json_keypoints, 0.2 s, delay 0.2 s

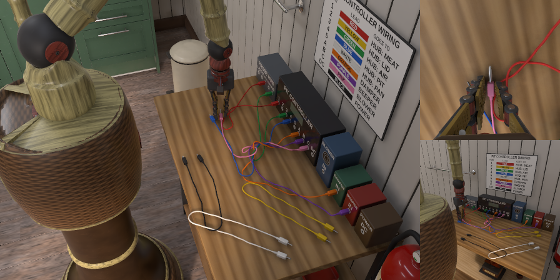R 523 186 26, 0 0 -100, 96 -27 0, 18. Base. Camera 160 -952 1088, 19 68 -71, 96 -29 -3
{"arm": {"points": [522.9, 186.4, 145.8, 504.3, 191.1, 25.8, 540.7, 181.0, 25.8]}, "base": [0.0, 0.0, 0.000]}

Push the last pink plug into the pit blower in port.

{"arm": {"points": [519.6, 175.4, 144.5, 501.0, 180.0, 24.5, 537.4, 169.9, 24.5]}, "base": [0.2, 0.0, 0.000]}
